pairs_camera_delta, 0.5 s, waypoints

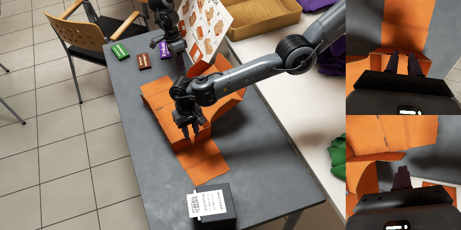R 35 -203 1374, 26 83 50, -33 -41 85, 0. L 67 69 1173, 18 72 67, -91 39 -17, 28. Base. Camera 1052, -11 -61 -79

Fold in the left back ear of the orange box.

R: position x=+11 y=+26 z=+18 rotation rx=+0.0 ry=+0.0 rz=+0.0 grip=+5 | L: position x=+5 y=+5 z=+8 rotation rx=+0.4 ry=+0.3 rz=-0.2 grip=+2 | base forward=+0 left=+0 turn_left=+0.0
